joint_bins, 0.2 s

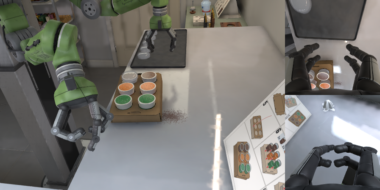R joints 37 -32 51 93 139 83 -91, 411 -528 181, 35 -61 -71, -87 -50 0, 0, tips 0 0 147, 18 11 108, -18 11 108, -18 -11 108. L joints -9 -8 47 70 126 141 -44, 492 133 111, 0 -1 -100, 100 4 0, 70, tips 18 43 147, 18 -43 147, -18 -43 146, -18 43 147. Torso joints 832. Base. Camera 618 -856 545, -20 80 -56, 98 17 -9

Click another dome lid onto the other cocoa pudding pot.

127 129 128 127 127 128 128 0 128 128 128 128 128 128 128 128 128 128 128 128 142 88 144 156 124 133 109 142 128 128 128 128 128 128 128 128 128 128 128 128 128 128 128 128
